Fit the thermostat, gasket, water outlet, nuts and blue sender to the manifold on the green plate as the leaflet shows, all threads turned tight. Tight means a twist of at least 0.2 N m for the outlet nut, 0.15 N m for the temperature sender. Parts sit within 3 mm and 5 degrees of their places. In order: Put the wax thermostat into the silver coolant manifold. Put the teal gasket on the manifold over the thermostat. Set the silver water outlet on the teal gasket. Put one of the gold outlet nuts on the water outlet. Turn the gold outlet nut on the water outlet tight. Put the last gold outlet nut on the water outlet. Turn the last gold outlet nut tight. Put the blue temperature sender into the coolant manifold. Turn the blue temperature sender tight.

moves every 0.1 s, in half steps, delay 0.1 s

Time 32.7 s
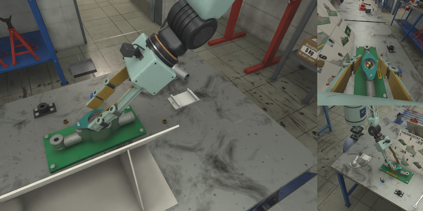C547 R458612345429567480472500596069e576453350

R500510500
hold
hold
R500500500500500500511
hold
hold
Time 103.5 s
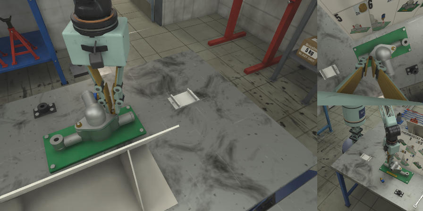C547 R468611353500600501400500505012e567462341

R506500498500566500500
R508500498500584500500
R508500498500586500500
R507500496498586499500
R506500494498586499500
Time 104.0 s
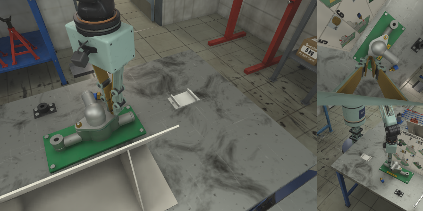C547 R470611352499600501427499568012e568460341

R506500494498586499500
R504500493499584498500
R504500493498584499500
R503500491498586499500
R501500491498586501500
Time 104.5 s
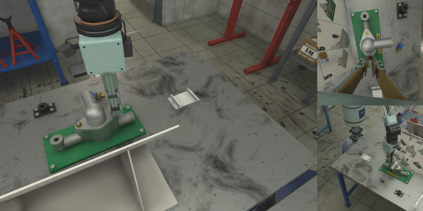C547 R471611351500600500495500600012e568460340

R500500492499586498500
R500500492498586499500
R500500492498566501510
R501500496498532501508
R501500498498508501500
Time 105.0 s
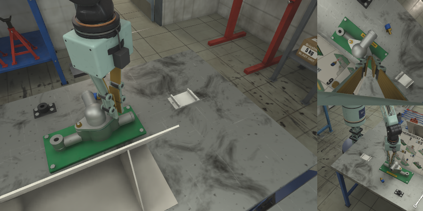C547 R470611349500600501553499585022e568460339

hold
R501500502500480500500
R501500504500448500500
R502500506500424500500
R502500508500414500500
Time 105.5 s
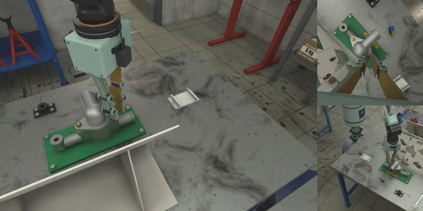C547 R471611350500600500525500597020e568460340

R500500508500414500500
R499500509500414500500
R499500509500414500500
R498500507500414500500
R495500506500416500500
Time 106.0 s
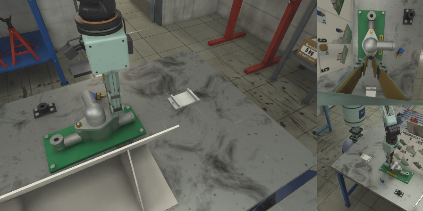C547 R470611352500600500450500586020e568460341

R494500506500414500500
R494500506500414500500
R493502504500414500500
R494500502500414500500
R494500502500420500480
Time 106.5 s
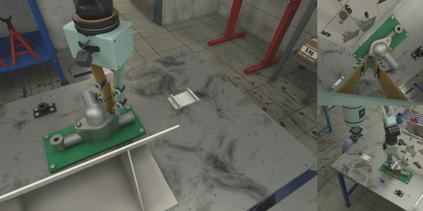C547 R469611353500600500404500527020e567462342

R494500502500448500500
hold
hold
R500500500501502502500
hold
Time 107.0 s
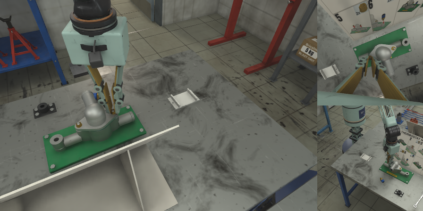C547 R468611353500600500400500504012e567463342

hold
R502500499500534500500
R506500498500570500500
R508500498500586500500
R507500496500586500500
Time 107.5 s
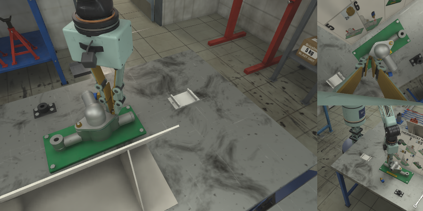C547 R469611353500600500409499542012e567461341

R506500494499586498500
R506500494499586498500
R504500493499586498500
R504500493498586501500
R502500493498584501500
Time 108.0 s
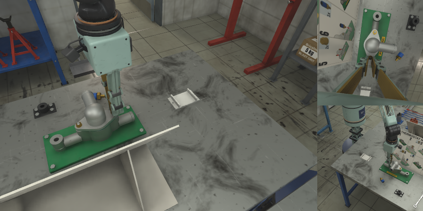C547 R470611351500600501465499594012e568460340

R501500491498584501500
R501500491498586499500
R500500492498586499500
R498500492498584499500
R498500492498566499510
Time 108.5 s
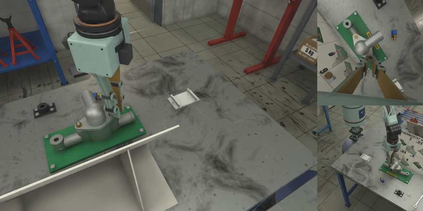C547 R470611349500600501540499592012e568460339

R499500496498534501508
hold
hold
R501500502498480501500
R503500503500448500500
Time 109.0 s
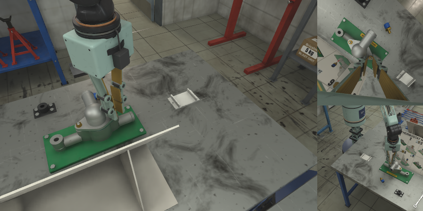C547 R470611349500600500550500587020e568460339

R502500506500424500500
R502500506500414500500
R500500508500414500500
R500500508500414500500
R499500509500414500500
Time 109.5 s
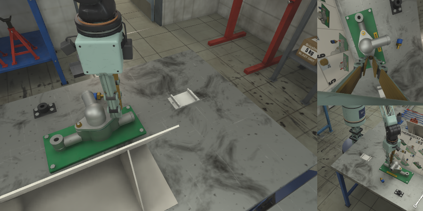C547 R471611351500600500479500598020e568460340

R497500509500414500500
R496500507500414500500
R494500506500414500500
R493502504500414500500
R493500504500414500500
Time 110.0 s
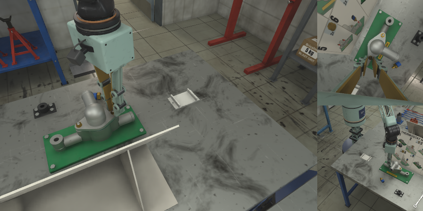C547 R469611353500600500416500555020e567462341

R494502502500414500500
R494500502501420502480
R496500501501450502500
R498498501
R500500500500498500500
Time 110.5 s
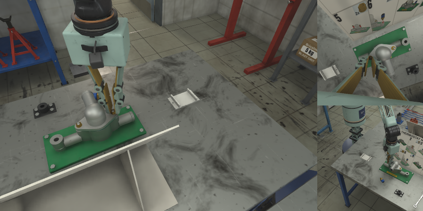C547 R468611353500600500400500504012e567462342

R500500500500506500500
R502500499500536500500
R506500498500566500500
R508500498500582500500
R507500496499586498500
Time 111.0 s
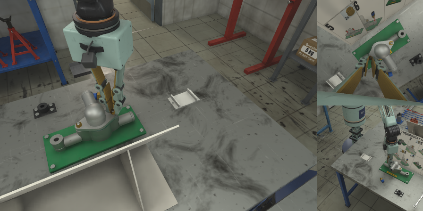C547 R469611353499600500409499542012e567461341

R507500496499586498500
R506500494499586498500
R505500494499586498500
R504500493498586499500
R504500493498584499500
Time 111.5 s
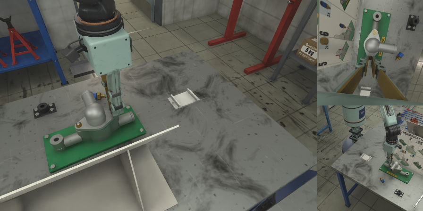C547 R470611351500600501465499594012e568460340

R501500491498584501500
R501500491498586501500
R500500492498586501500
R500500492498586501500
R498500492498566499510
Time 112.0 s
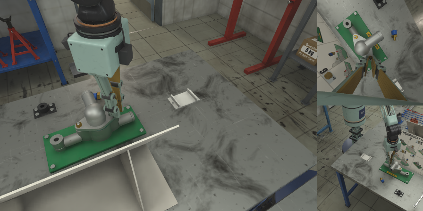C547 R470611349500600501540499591012e568460339

R501500496498534499508
R501500498
hold
hold
hold
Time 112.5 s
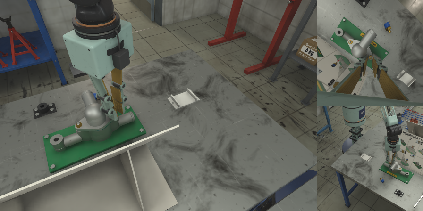C547 R470611349501600500554500584020e567461339

R501500502501482502500
R501500504501448502500
R502500506500422500500
R502500508500414500500
R500500508500414500500
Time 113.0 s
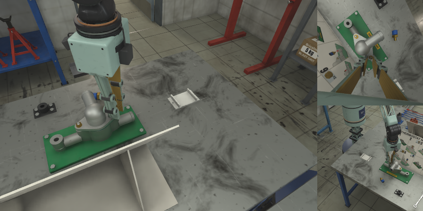C547 R471611350500600500510500600020e568460340

R500498508500414500500
R499500509500414500500
R496502507500414500500
R496500507500414500500
R495500506500416500500
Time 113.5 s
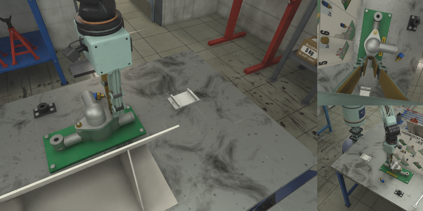C547 R470611352500600500437500578020e568461341

R494500506500414500500
R493500504500414500500
R492500502502414499500
R492500500501420502480
R494500500501448502500
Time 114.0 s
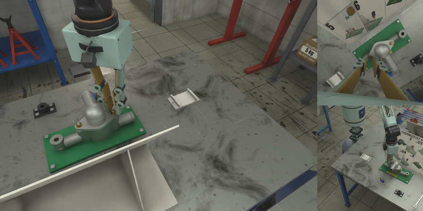C547 R468611353500600500400500507020e567462341

hold
R500500500500498500500
hold
hold
R500500500500506500500
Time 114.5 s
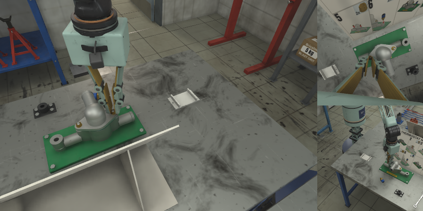C547 R468611353500600500400500504012e567462342

R502500499500536500500
R506500498500566500500
R508500498500582500500
R507500496500586500500
R506500494499586498500
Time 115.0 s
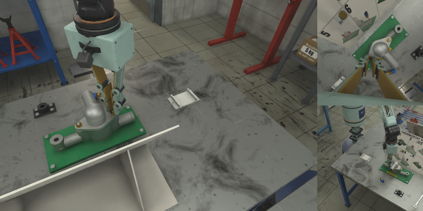C547 R470611353499600501417499555012e568461341

R506500494499586498500
R504500493498586499500
R504500493498586499500
R504500493498586499500
R501500491498586501500
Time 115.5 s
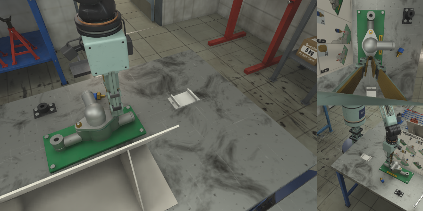C547 R471611351500600501480499598012e568460340

R501500491498584501500
R500500492498584501500
R500500492498586499500
R498500492498568501510
R499500496498534501508
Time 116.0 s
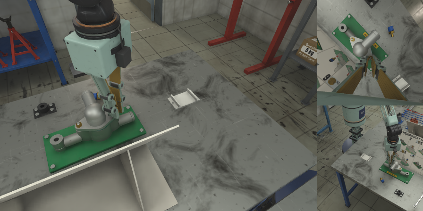C547 R470611349500600501551499586012e567461339

R501500498
hold
hold
hold
R501500502500482500500
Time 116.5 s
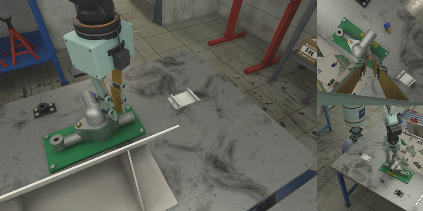C547 R470611349500600500553500585020e568460339

R501500504500450500500
R502500506500424500500
R502500508500414500500
R500500508500412500500
R499500509500414500500
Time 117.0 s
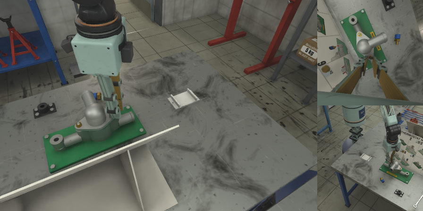C547 R471611350500600500494500600020e568460340

R499500509499414498500
R499500509500414500500
R496500507500414500500
R494500506500416500500
R493502504500414500500
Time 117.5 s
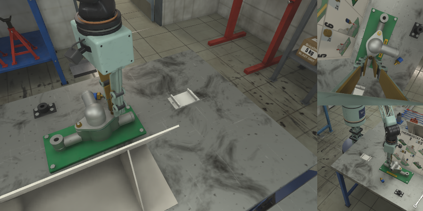C547 R470611352500600500426500567020e567461341

R493502504500414500500
R492500502500414500500
R492500500500420500480
R496500501501450502500
R500500500501482502500
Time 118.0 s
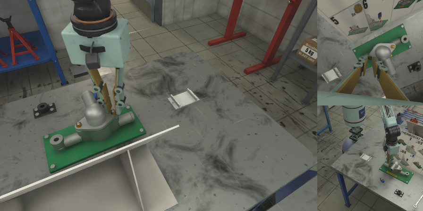C547 R468612353500600500400500505016e567463341

R500498500
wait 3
R500500500500500500500
hold
hold
R502500499500534500500
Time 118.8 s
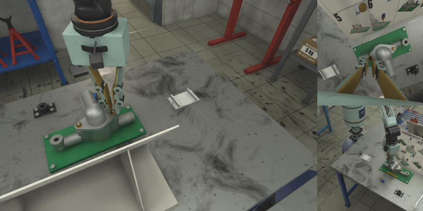C547 R468611353500600500400500504012e567462341

R506500498500570500500
R508500498500586500500
R507500496499586498500
R507500496499586498500
R506500494499584498500
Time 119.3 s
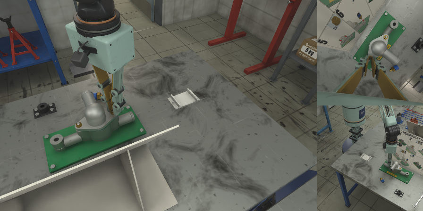C547 R470611352500600501427499568012e567461341

R505500494500584500500
R504500493498586501500
R504500493498586501500
R501500491498584499500
R501500491498584499500
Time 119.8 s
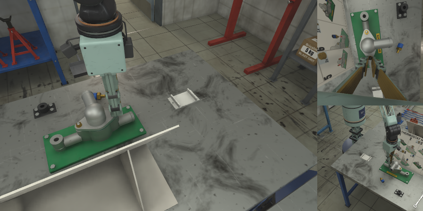C547 R471611351500600501495499600012e568460340

R500500492498586499500
R500500492498586501500
R500500492498568501510
R501500496498534501508
R501500498
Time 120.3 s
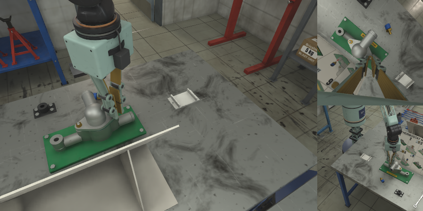C547 R470611349500600501554500584018e568460339

hold
R501500502500480500500
R501500504500448500500
R502500506500424500500
R502500508500414500500
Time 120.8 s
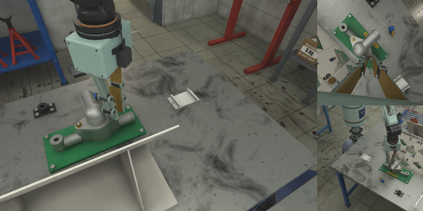C547 R471611349500600500525500597020e568460339

R500500508500414500500
R499500509499414498500
R499500509499414498500
R496500507500414500500
R496500507501414502500
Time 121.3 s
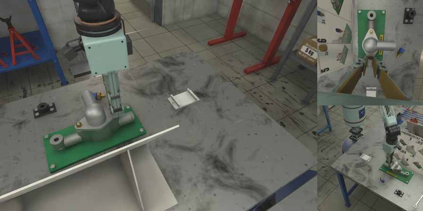C547 R470611352500600500450500586020e567461341

R494500506500414500500
R495500506500414500500
R493500504500414500500
R494502502500414500500
R492502500500420500480
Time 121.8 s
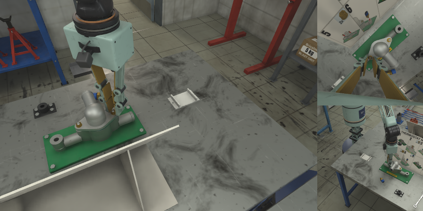C547 R469611353500600500404500526020e567462342

R494500500500450500500
R498498501501482502500
hold
hold
hold
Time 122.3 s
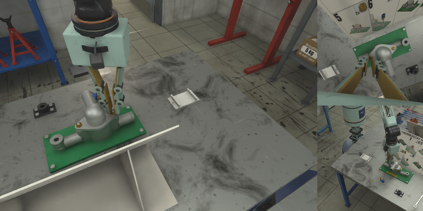C547 R468611353500600500400500504012e567462341

R500500500500506500500
R502500499500534500500
R506500498500566500500
R508500498499582498500
R507500496499584498500
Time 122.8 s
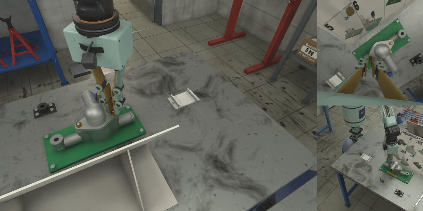C547 R469611353500600500409499542012e567461341

R507500496499586498500
R506500494499586498500
R505500494498586499500
R504500493498586501500
R504500493498586501500
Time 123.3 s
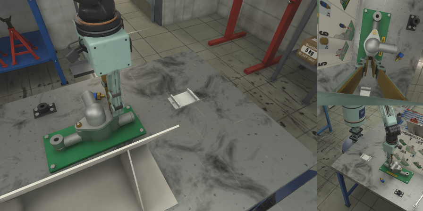C547 R470611351500600501465499594012e568460340

R501500491498584499500
R501500491498586499500
R500500492498586499500
R500500492498586501500
R500500492498566501510
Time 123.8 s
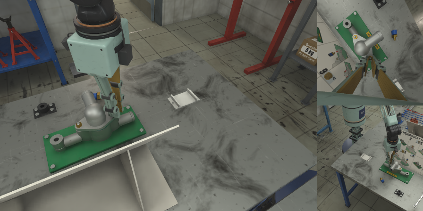C547 R470611349500600501541499591012e567461339

R501500496498532501508
hold
hold
R501500502500480500500
R501500504500448500500
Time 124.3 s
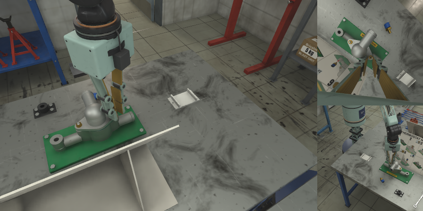C547 R470611349500600500550500587020e568460339

R502500506500424500500
R500500508500414500500
R500500508500414500500
R500500508500414500500
R499500509500414500500
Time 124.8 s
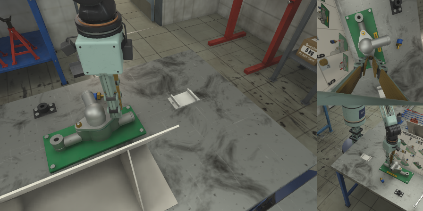C547 R471612351500600500479500598020e568460340

R496500507500414500500
R495500506500414500500
R495500506500414500500
R494500506500416500500
R493502504500416500500
